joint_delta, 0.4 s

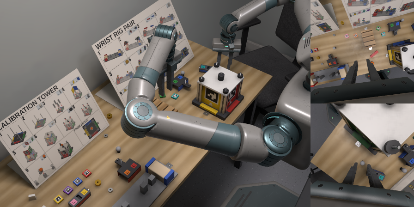R joints 115 49 -122 118 98 -71 120, 528 -275 67, 0 0 -100, 84 54 0, 38. L joints 110 39 -86 108 110 -100 -115, 540 180 258, 0 0 -100, -11 -99 0, 34. Torso joints 606. Base. Camera -118 1027 1275, 45 -54 -71, -78 -62 -3

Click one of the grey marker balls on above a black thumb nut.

R491498498501490507505500 B500500500
